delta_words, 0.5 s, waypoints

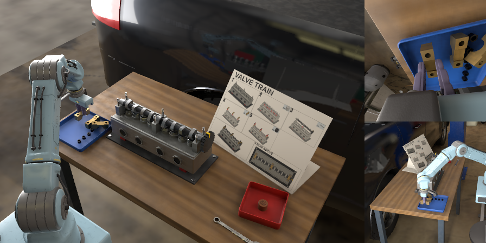R -444 979 1248, 1 100 0, 82 0 -57, 19. Base. Camera 1030, 0 64 77, 100 0 0

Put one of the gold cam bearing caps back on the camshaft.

R right 27 up 124 near 14 tipaway 0 close 19 B500500500
